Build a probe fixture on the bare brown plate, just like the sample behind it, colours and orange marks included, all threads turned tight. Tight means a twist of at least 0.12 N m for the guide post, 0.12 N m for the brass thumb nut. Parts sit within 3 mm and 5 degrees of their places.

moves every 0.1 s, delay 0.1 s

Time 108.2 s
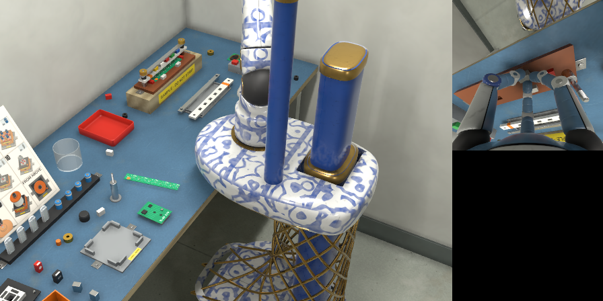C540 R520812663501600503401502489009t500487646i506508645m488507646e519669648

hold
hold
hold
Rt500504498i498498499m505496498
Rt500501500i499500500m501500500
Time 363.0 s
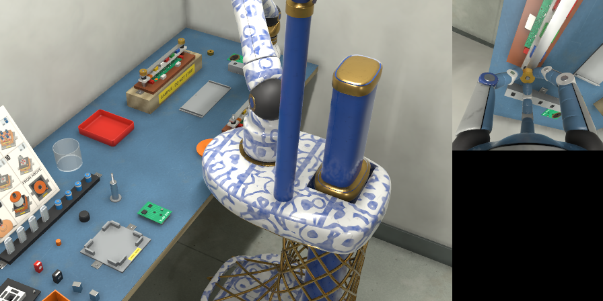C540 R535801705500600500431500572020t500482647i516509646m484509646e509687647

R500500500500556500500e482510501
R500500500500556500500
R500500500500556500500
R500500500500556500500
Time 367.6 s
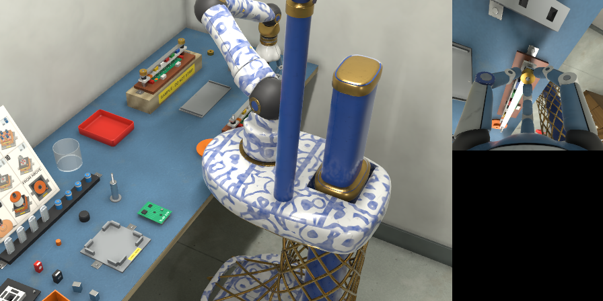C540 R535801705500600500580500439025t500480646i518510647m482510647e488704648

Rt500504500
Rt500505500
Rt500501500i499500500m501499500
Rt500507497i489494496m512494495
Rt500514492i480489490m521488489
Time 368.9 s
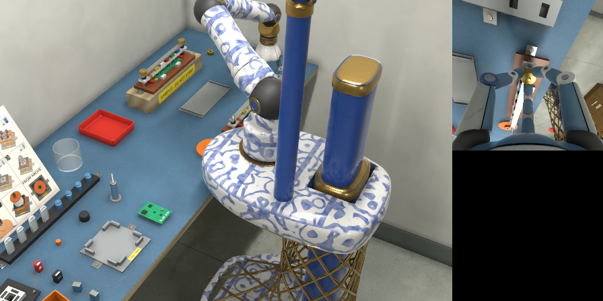C540 R535801705500600500564500423020t500484646i518506645m485511646e487706648

R501499500500521500500t500514493i480495490m516486489
R501500500500518500500t500516492i477495488m517483487
R501500500500513500500t500517490i474494486m519481485
R500499500500510500500i474495486m518480485
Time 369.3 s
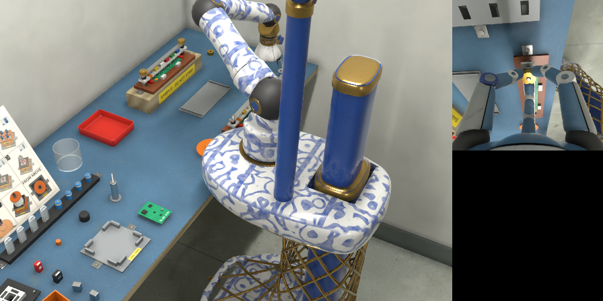C540 R535801705500600500543500410019t500484645i518505645m487513645e486708648

R501499500500508500500i474496487m517479486
R501499500500507500500t500517491i473497486m516478486
R501499500500507500500
R501499500500508500500m516477486
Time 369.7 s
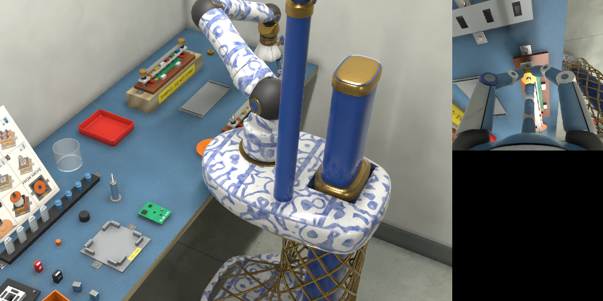C540 R535801705500600500533500406019t500484645i518505645m487513645e486708648

R500499499500508500500
R500499499500508500500i473498486m515476485
R500499500500508500500
R501499500500508500500t501517491i472500486m515475485
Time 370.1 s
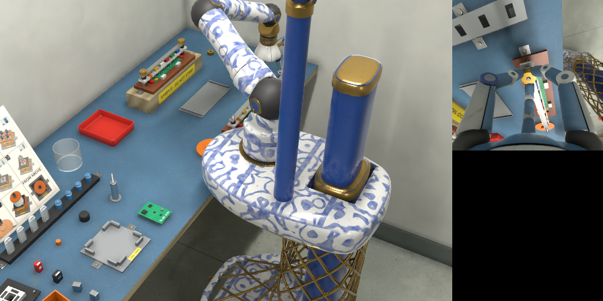C540 R535801705500600500523500403019t500484645i518505645m486512645e486708648

R501499500500508500500
R500499500500508500500t501517491m515474485e497505500
R500499500500508500500
R500499499500508500500
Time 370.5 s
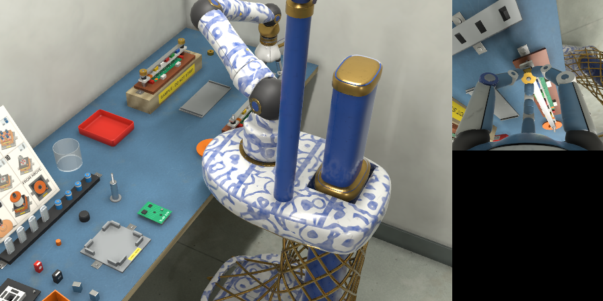C540 R535801705500600500513500401019t500484645i518506645m486511645e485710648

Rt501517491i472500486m515474484
hold
Rt501517491i472501486m514473484
hold
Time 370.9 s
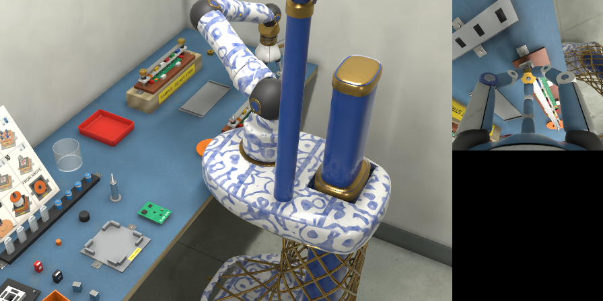C540 R535801705500600500510500400019t500484646i517507645m485510645e485710648

R500499500
hold
R500499500500502500500t501518490
R500499501
hold
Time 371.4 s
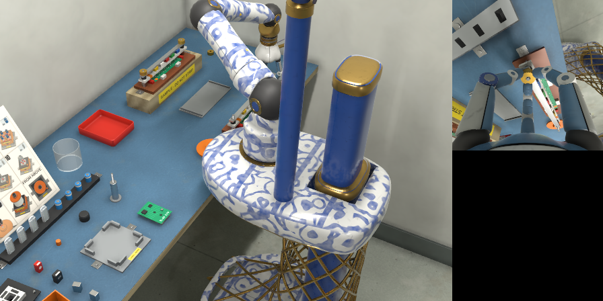C540 R535801705500600500509500400019t500485645i516510645m483498643e485710648

R500499499t501516491i472495485m517491490
Rt501514493i476491486m516508496
hold
Rt500507497i488495494m507502498
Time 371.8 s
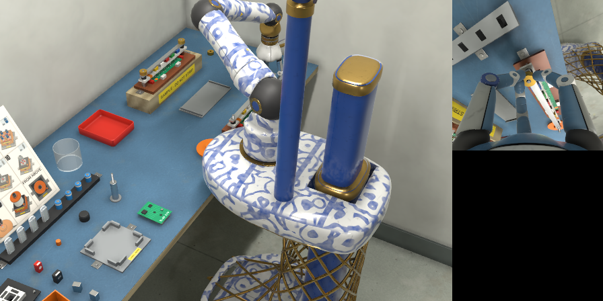C540 R536801706500600501508501400013t500488644i512512645m490490638e485710649

R496499496499500500500t500499500i499500500m500499500
Rt500498500i500500499m499499500
Rt500499499i500501499m498501500
Rt500499499i499502499m498502500
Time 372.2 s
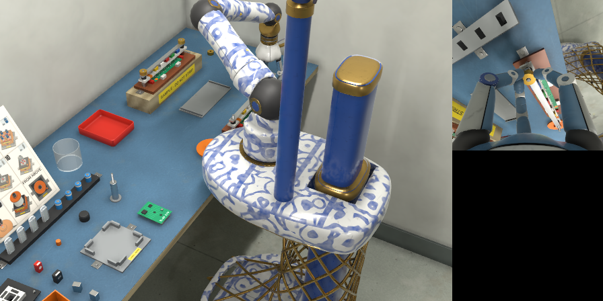C540 R535801706500600500508500400018t500484645i515512646m488489638e485710648

Rt500499499i499502499m498502500
Rt500495500i503503499m493510504
R499500499t500493501i506501500m492514507
Rt500492502i508500501m491515507
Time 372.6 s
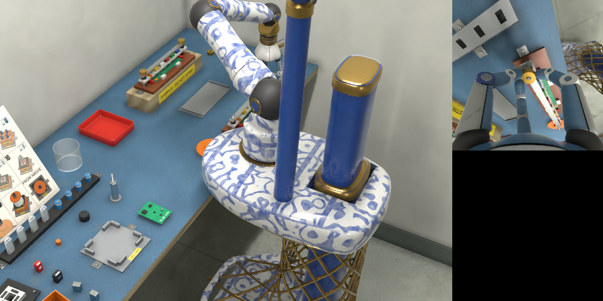C540 R535801705500600500509500400025t500479645i518515645m483497641e485710648

Rt500496501i505499501m491513506
Ri501499501m496513504
Rm499507502
Rm502504500
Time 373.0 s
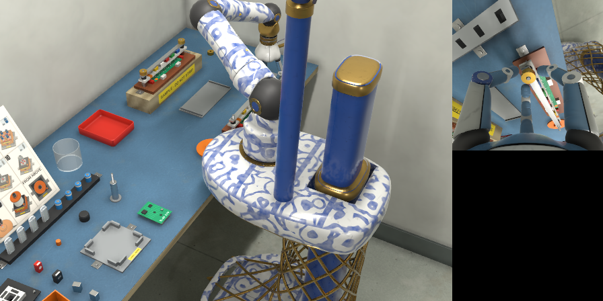C540 R535801705500600500509500400036t500475646i523514646m476511647e485710648

Rt500500501
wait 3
R500500500500488500500
R500500500500475500500
R501500500500467500500
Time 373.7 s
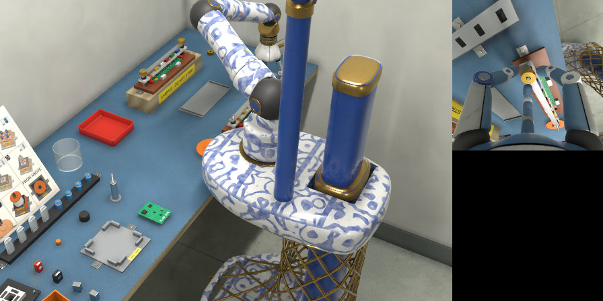C540 R535801705500600500520500402035t500475647i522513646m478513646e486709648

R500499500500463500500e504493500
R500499500500461500500
R500500500500460501500
R500500500500464501500
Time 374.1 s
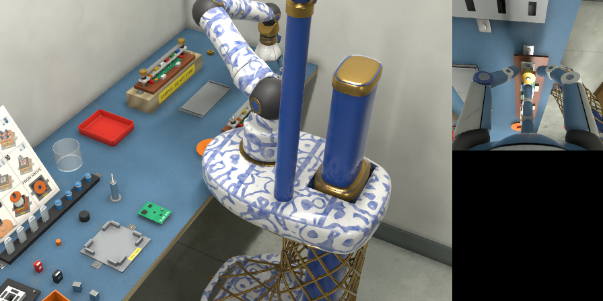C540 R535801705501600500568499427035t500475647i522513646m478513646e488705648

R500499500500470500500e503495499
R500499499500482500500
hold
R500500500
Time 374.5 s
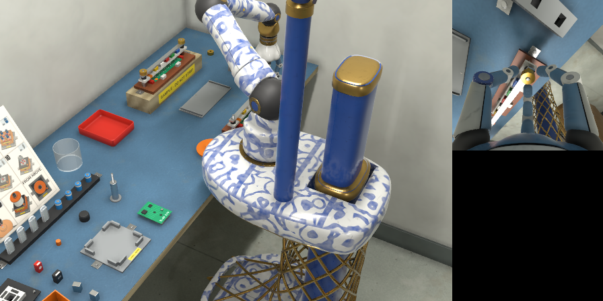C540 R535801705500600500590500456035t500475647i522513646m478513646e489704648

hold
hold
hold
Rt500503499i499499500m501499500
Rt500507497i493495497m507495497
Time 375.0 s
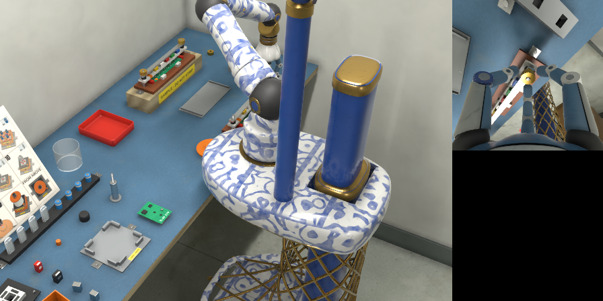C540 R535801705500600500590500455035t500475647i522513646m478513646e489704648

Rt500506500i497498500m504497500
Ri497498501
R500500500t500502501m497502501
Rt500504500i497498500
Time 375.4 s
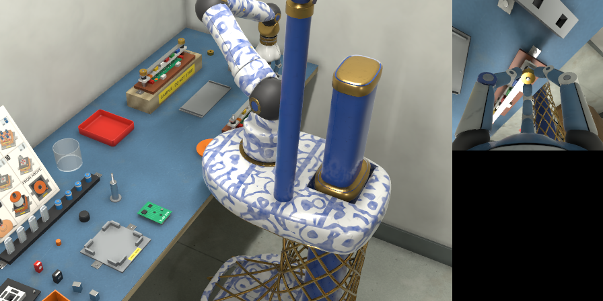C540 R535801705500600500589500455025t500481647i518510647m481511646e489704648

Rt500505500i496497500
Rt500499500i495497500
Rt500505498i493496497m507496498
Rt500511494i486492492m515491494
Rt500513494i485492491m515491493
Rt500513493i485492491m513492493
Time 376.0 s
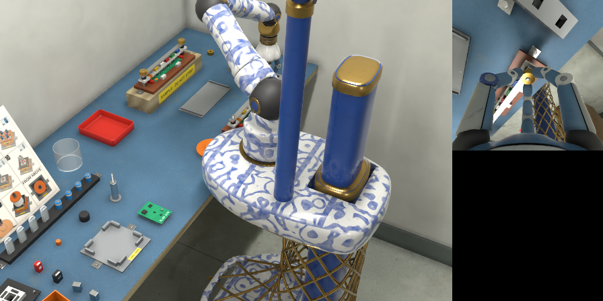C540 R535801705500600500589500455021t500483647i516509647m482510646e489704648

R500500499500502500500t500512494
R500500499500505500500t500514493i483491490m515491492
R500499499500510500500t500515492i481489488m517490491
R500499499500516500500t500517491i479488486m519489489
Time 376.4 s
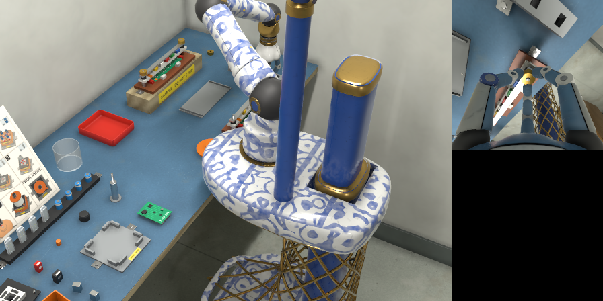C540 R535801705500600500586500449020t500484646i516508646m483510645e489704648

R500500499500521500500i478489486
R501499500500523500500i477491486m517487489
R501499500500520500500t500511495i482497492m509490495
R500499500500517499500t500513493i480497490m510487493e495506500
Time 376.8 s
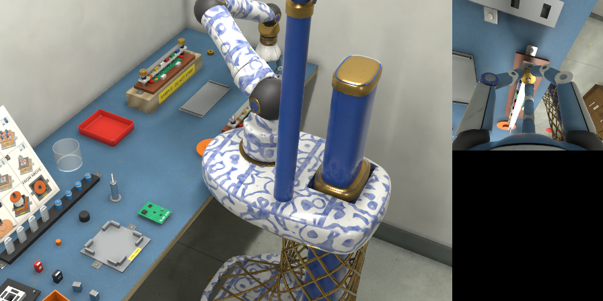C540 R535801705500600500567500426020t500484646i517504646m486513645e488705648

R500499499500513499500t500515493i477497489m512484492
R500499499500510500500t500517491i475496487m513482489
R500499499500508500500m512481489
R500499500500508500500i474497487
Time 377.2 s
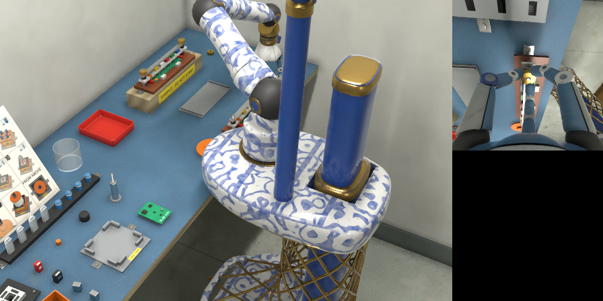C540 R535801705500600500555500416020t500484646i517504646m486513645e487707648

R500499499500508500500i474498487m511480490
R501499499500508500500
R500499499500507500500t501517491i474500487m511478489
R499499499500507500500
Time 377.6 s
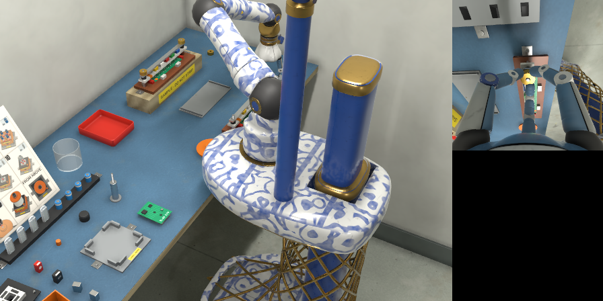C540 R535801705500600500546500411019t500484646i516503645m486514645e487707648

R499499499500508500500t501517491i475502488m511476489
R499499499500508500500
R499499499500508500500t501517491i475503488m510474488
R499499499500508500500
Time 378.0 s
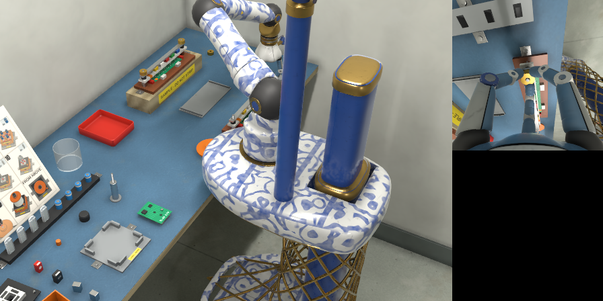C540 R535801705500600500536500407019t500484646i515503645m486514645e486708648

R498499499500508500500t501517491i475505489
R498500499500507500500
R498500499500505500500t501517491i474506489
hold
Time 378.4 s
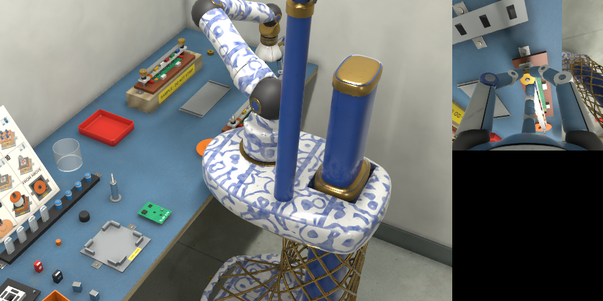C540 R535801705500600500528500404019t500484646i515503645m486514645e486708648

Rt501517491
Rt501517490i474506488
Rt501513493i480502491m511481490
Rt500504499i493500498m505497498
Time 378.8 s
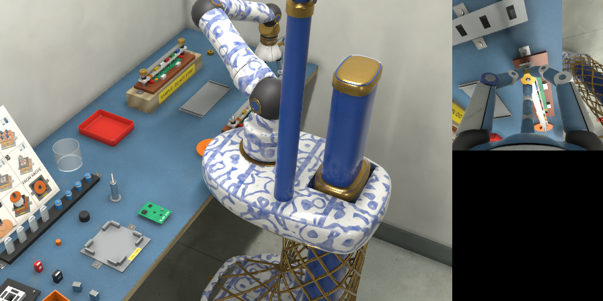C540 R535801705500600500527500404019t500485645i516504645m482508645e486708648

R499499499t500499501i500499500m502503500
Rt500498500i500501500m501503500
Rt500498500i500502500m500504500
Rt500497499i500503499m500504499
Rt500494500i503506500m497505500
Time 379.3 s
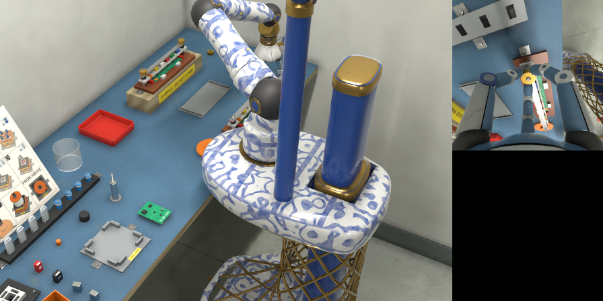C540 R535801705500600500527500404023t500482646i519503646m482512646e486708648

Ri504507500m495502501
Rt500496501i504508501m496499502
Ri502506501
Ri500503501
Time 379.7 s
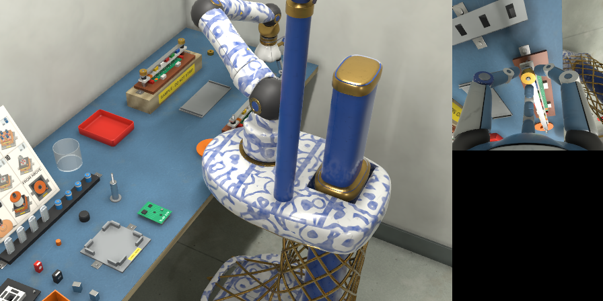C540 R535801705500600500527500404034t500476646i522510646m479515646e486708648

Rt500499500m500498500
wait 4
R500501499
hold
R500500500
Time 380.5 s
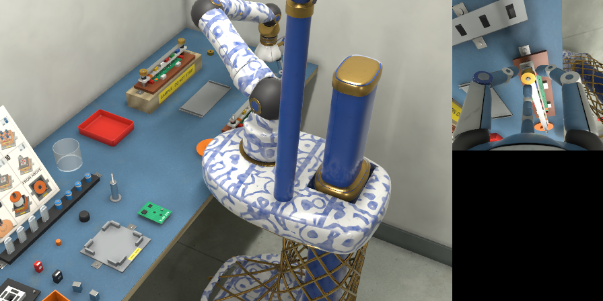C540 R535801705500600500527500404035t500475647i522513647m478513647e486708648

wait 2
R500499500
R500495499e498500499
R498489497500498500500e496496496
R492484489500493500500
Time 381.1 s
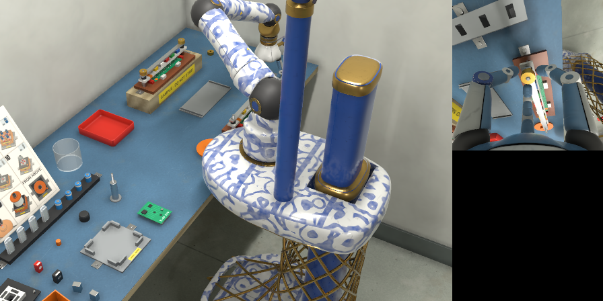C540 R535800705500600500527500404035t500475647i522513647m478512647e485707647

R486481479500487500500
R479486469499480500500
R474493463499474500500
R471497461499470500500e479478467
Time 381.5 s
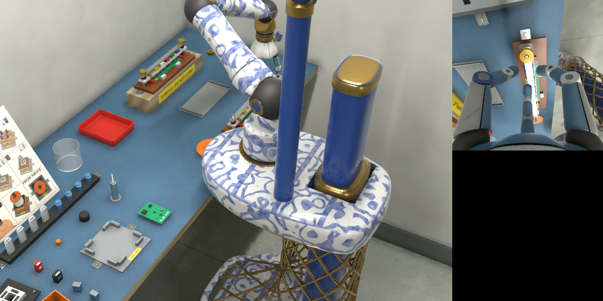C540 R530794697500600501544501410035t500475647i522512647m478512647e480700640

R470499462499468500500
R469500467499467500500
R468500472499465500500
R466500480499464500500
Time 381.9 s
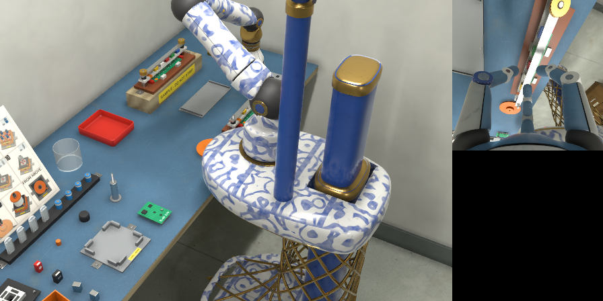C540 R516793680500600501583500444035t500475647i522513647m478512647e473688623

R465500488499464500500e493490478
R462501496499465500500e493495483
R462502501500467500500e494498488
R469504503500473501500e496500493
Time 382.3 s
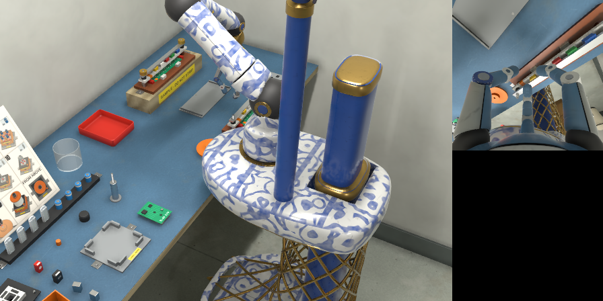C540 R500793675501600500600499493035t500475647i522513647m478512647e470685615

R478505502500482501500
R488504502500491501500
hold
hold
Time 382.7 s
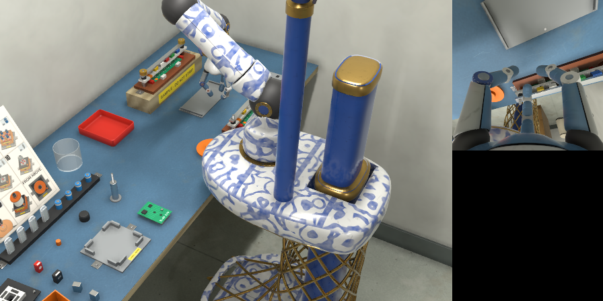C540 R492795676500600500599500516035t500475647i522513647m478512647e469686614

R500500500500500500500
hold
B499497500
B499490500
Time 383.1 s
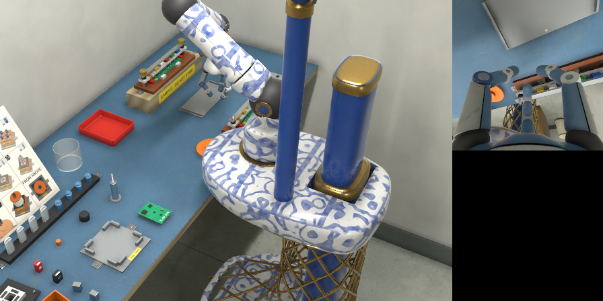C540 R492795676500600500599500516035t500475647i522513647m478512647e469686614

B499483500
B498476500
B498469500
R501499500 B497463500
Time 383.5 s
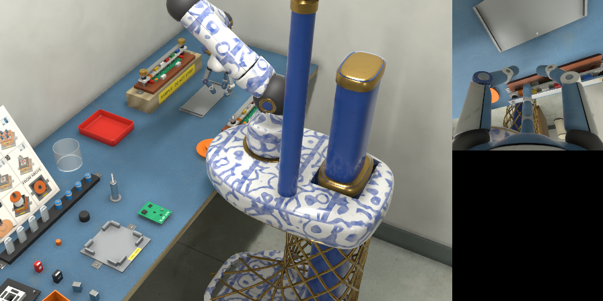C540 R497795683500600500599500516035t500475647i522513647m478512647e474686622

B497458500
B496453499
B496449499
B496447500
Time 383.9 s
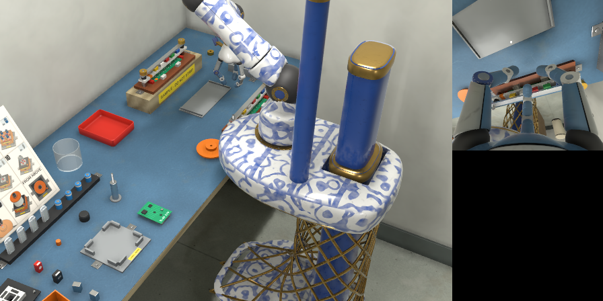C540 R507795698500600500599500516035t500475647i522513647m478512647e485686638

B496444500
B496443500
B496444499
B496445500
